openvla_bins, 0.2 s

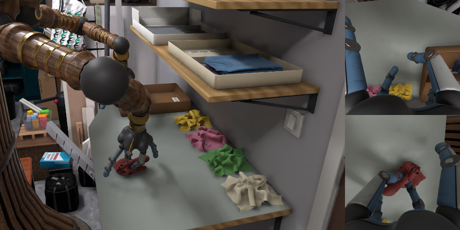R -161 195 1287, -17 82 54, -61 -52 60, 7, tips 0 -11 178, 116 0 177, 0 16 180, -115 0 177. L -252 -71 1634, -3 91 40, -84 -24 48, 44, tips 0 31 179, 145 0 159, 0 -32 179, -146 0 157. Camera 1552, 3 -91 -41

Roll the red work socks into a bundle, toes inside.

124 122 131 110 135 114 0 128 128 128 128 128 128 128 128 128 128 128 128 128 128 128 128 128 128 57 128 128 128 128 128 128 128 128 128 128 128 128
